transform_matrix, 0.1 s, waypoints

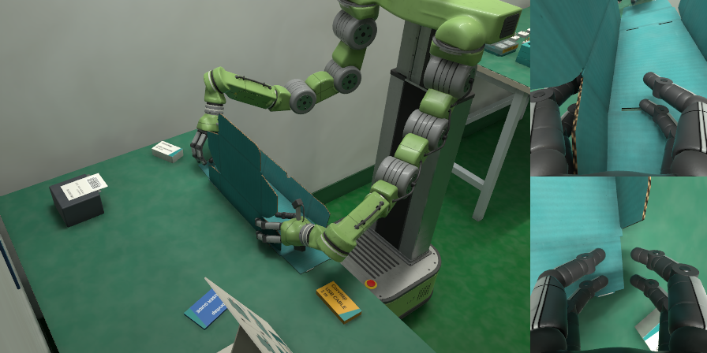R 634 -224 842, 37 30 -88, 93 -10 35, 28, tips 19 -22 147, 18 22 147, -18 22 147, -18 -22 147. L 639 130 837, 15 -91 -40, -97 -5 -24, 55, tips 18 35 147, 18 -36 147, -18 -35 147, -18 35 147. Base. Camera 1249 984 1830, -45 -65 -62, -83 56 1
right matrix: -0.020 0.930 0.366 0.634 0.949 -0.097 0.300 -0.224 0.315 0.353 -0.881 0.842; gripper: 0.028; thumb: 0.019 -0.022 0.147; index: 0.018 0.022 0.147; middle: -0.018 0.022 0.147; ring: -0.018 -0.022 0.147
left matrix: -0.196 -0.970 0.146 0.639 -0.418 -0.052 -0.907 0.130 0.887 -0.238 -0.396 0.837; gripper: 0.055; thumb: 0.018 0.035 0.147; index: 0.018 -0.036 0.147; middle: -0.018 -0.035 0.147; ring: -0.018 0.035 0.147
base: 0.000 0.000 0.000

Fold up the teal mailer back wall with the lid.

right matrix: -0.022 0.932 0.361 0.656 0.951 -0.092 0.294 -0.208 0.307 0.350 -0.885 0.838
left matrix: -0.209 -0.966 0.150 0.638 -0.428 -0.047 -0.902 0.129 0.879 -0.253 -0.404 0.818; gripper: 0.051; index: 0.018 -0.032 0.146; ring: -0.018 0.039 0.149
